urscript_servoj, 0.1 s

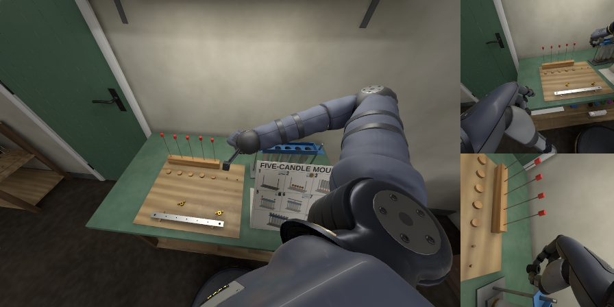R joints 100 70 -123 129 27 -74 62, 478 -355 206, 8 -48 -87, 99 11 4, 4, tips 15 33 123, 16 60 125, 7 45 63, -11 42 56, -22 42 51. L joints 1 66 21 111 107 -86 1, 401 341 332, -25 -43 -87, -87 50 0, 72, tips 15 12 123, 16 -105 124, 6 -43 74, -10 -40 66, -22 -39 60. Torso joints 760. Base. Head -35 47. Camera 116 -45 692, 56 -39 -73, -57 -82 0
servoj([1.7457, 1.2140, -2.1490, 2.2529, 0.4751, -1.2864, 1.0773]) # right
rq_move(243) # right
set_thumb([0.015, 0.033, 0.123]) # right
set_index([0.016, 0.060, 0.125]) # right
set_middle([0.007, 0.045, 0.063]) # right
set_ring([-0.011, 0.042, 0.056]) # right
set_little([-0.022, 0.042, 0.051]) # right
servoj([0.0234, 1.1452, 0.3721, 1.9416, 1.8654, -1.5019, 0.0093]) # left
rq_move(65) # left
set_thumb([0.015, 0.012, 0.123]) # left
set_index([0.016, -0.105, 0.124]) # left
set_middle([0.006, -0.043, 0.074]) # left
set_ring([-0.010, -0.040, 0.066]) # left
set_little([-0.022, -0.039, 0.060]) # left
set_torso([0.760])
set_base([0.000, 0.000, 0.0000])
set_head([-0.6090, 0.8195])

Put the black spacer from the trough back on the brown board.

servoj([1.6417, 1.0288, -2.1129, 2.1388, 0.5023, -1.4111, 1.2882]) # right
rq_move(255) # right
set_thumb([0.016, 0.044, 0.120]) # right
set_index([0.018, 0.047, 0.120]) # right
set_ring([-0.011, 0.043, 0.056]) # right
servoj([0.0228, 1.1448, 0.3733, 1.9425, 1.8664, -1.5024, 0.0102]) # left
set_index([0.016, -0.106, 0.124]) # left
